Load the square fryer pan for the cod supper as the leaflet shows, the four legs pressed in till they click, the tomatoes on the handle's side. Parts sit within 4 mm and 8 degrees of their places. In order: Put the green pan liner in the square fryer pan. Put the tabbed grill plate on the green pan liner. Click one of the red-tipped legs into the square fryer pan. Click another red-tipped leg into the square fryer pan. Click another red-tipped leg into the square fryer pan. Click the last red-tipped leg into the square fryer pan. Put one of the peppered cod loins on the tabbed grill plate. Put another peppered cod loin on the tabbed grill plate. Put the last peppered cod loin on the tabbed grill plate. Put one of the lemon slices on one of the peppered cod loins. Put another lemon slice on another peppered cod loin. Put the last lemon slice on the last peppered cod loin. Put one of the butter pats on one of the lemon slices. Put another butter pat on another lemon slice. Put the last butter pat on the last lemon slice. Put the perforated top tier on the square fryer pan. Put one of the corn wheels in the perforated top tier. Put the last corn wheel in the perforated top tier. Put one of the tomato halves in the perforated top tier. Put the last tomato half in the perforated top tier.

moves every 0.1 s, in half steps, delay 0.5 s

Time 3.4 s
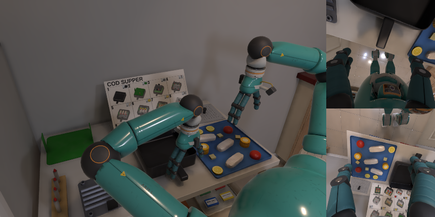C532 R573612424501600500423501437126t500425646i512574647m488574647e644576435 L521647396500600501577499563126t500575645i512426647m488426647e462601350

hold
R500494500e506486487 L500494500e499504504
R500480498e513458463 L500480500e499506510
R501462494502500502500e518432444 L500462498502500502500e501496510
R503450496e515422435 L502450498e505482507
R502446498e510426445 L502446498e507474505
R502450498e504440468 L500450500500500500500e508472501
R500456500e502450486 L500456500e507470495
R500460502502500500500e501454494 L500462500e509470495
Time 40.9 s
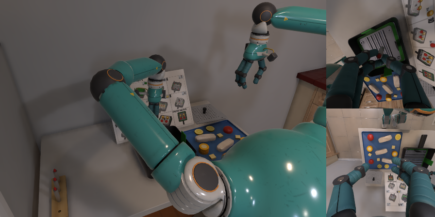C532 R579590444501600500412501452050t500466646i512533647m488533647e650544425 L492634448495599489504511599000t500510645i512487647m488500643e464567384

L518564519502504500500t500492496i500515493m500499500
L507552509m500499500
L502536502502502500500i500515494
L500518498
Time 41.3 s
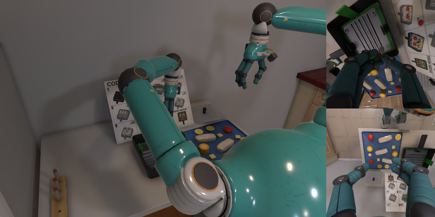C532 R579591444501600500412501452050t500466646i512533647m488533647e650544425 L507638462495599490507511599000t500509645i512487647m488500643e478572399

hold
hold
hold
hold
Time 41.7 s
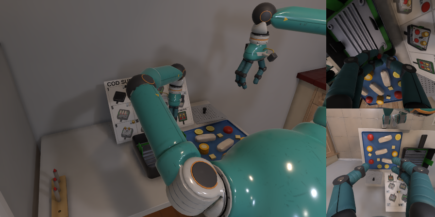C532 R579590444501600500412501452050t500466646i512533647m488533647e650544425 L511650466494599490510511599000t500510645i512487647m488500643e483580405

L500508502498500500500
L497518504
L498520502498500500500
L500516500
L500512500
L500512500
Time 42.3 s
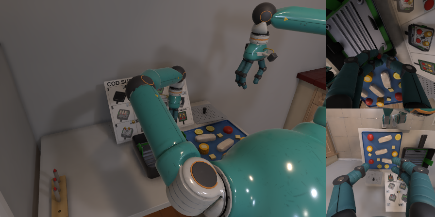C532 R579590444501600500412501452050t500466646i512533647m488533647e650544425 L511652466494599490510510599000t500510645i512487647m488500643e482580405

L500512500
L500512500
L500514500
L500518500
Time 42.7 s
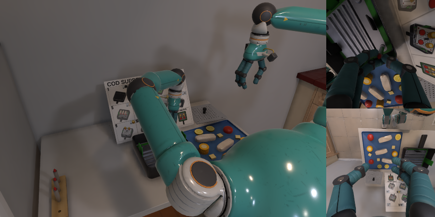C532 R579590444501600500412501452050t500466646i512533647m488533647e650544425 L510656467495599489510511599000t500510645i512487647m488500643e483583406

L500520500t500491496i500516493m500501499
L500524498t500489495i500518492m500503499
L498522498t500487495i500521491m500505498
Lt500485493i500521490m500507497
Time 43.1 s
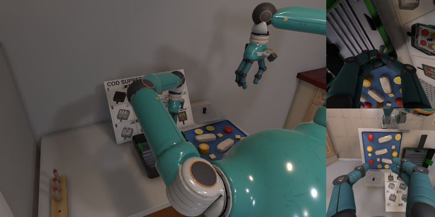C532 R579590444501600500412501452050t500466646i512533647m488533647e650544425 L510658467494599489510511599000t500510645i512487647m488500643e482584407

L500500498t500482491i500521490m500508496
L500492498t500480490i500523489m500510495e502490498
L500486500e504486499
L500484500t500486493i500519491m500506497
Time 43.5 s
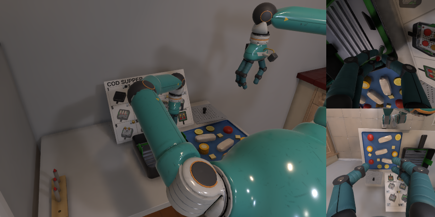C532 R579591443501600500412501452050t500466646i512533647m488533647e650544425 L510661467494599489510511599000t500509644i512488646m488500642e482586407

L500490500t500488494i500518492m500504498
hold
hold
hold
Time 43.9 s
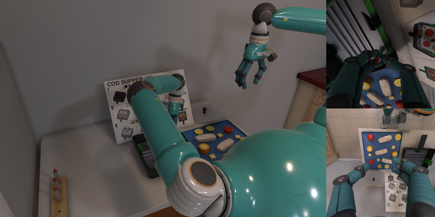C532 R579591444501600500412501452050t500466646i512533647m488533647e650545425 L510661466494599489510511599000t500508644i512489646m488501642e483585407

hold
hold
hold
hold
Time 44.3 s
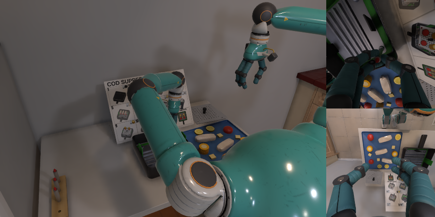C532 R579590444501600500412501452050t500466646i512533647m488533647e650545425 L510659467495599489510511599000t500508644i512489646m488501642e483584407

L498502500502500498500
L498504500
L498506502500500500500
L500510502m500505497
L500514500
L500516500
L500518500
L500522498t500487494m500506497
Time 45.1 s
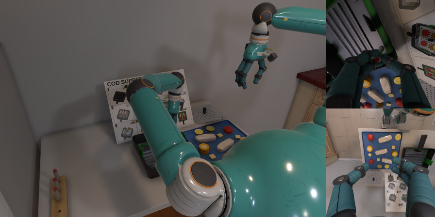C532 R579590444501600500412501452050t500466646i512533647m488533647e650545425 L510659466495599490510510599000t500508644i512489646m488501642e482584406

L500526498t500485492i500520490
L500524498t500483491i500522489m500508496
Lt500479487i500520491m500509495
L500510498t500480488m500509496
